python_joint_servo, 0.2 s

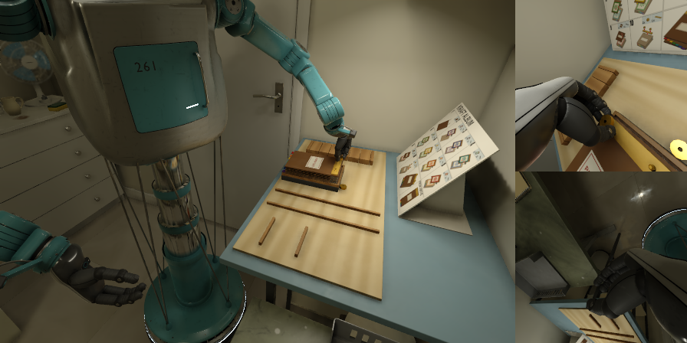R joints 49 66 -112 102 -90 -16 -31, 369 -243 116, 70 72 -2, -4 1 -100, 24, tips 15 27 124, 21 67 125, 5 66 125. L joints 13 63 -42 96 26 -89 129, 319 521 91, 0 1 -100, 11 -99 -1, 17, tips 16 -30 124, 24 -61 126, 6 -62 125. Torso joints 479. Base. Camera 741 -268 540, -64 57 -52, 67 74 -1
right.servo_j([0.859, 1.154, -1.950, 1.783, -1.577, -0.275, -0.546])
right.gripper.move(0.024)
right.move_thumb(0.015, 0.027, 0.124)
right.move_index(0.021, 0.067, 0.125)
right.move_middle(0.005, 0.066, 0.125)
left.servo_j([0.219, 1.092, -0.735, 1.670, 0.461, -1.554, 2.249])
left.gripper.move(0.017)
left.move_thumb(0.016, -0.030, 0.124)
left.move_index(0.024, -0.061, 0.126)
left.move_middle(0.006, -0.062, 0.125)
torso.move(0.479)
base.move(0.000, 0.000, 0.000)

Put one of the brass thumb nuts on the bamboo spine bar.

right.servo_j([0.859, 1.153, -1.948, 1.784, -1.570, -0.273, -0.554])
right.gripper.move(0.025)
left.servo_j([0.120, 1.237, -0.790, 1.782, 0.345, -1.260, 2.072])
left.gripper.move(0.002)
left.move_thumb(0.016, -0.040, 0.121)
left.move_index(0.023, -0.056, 0.124)
left.move_middle(0.006, -0.057, 0.123)
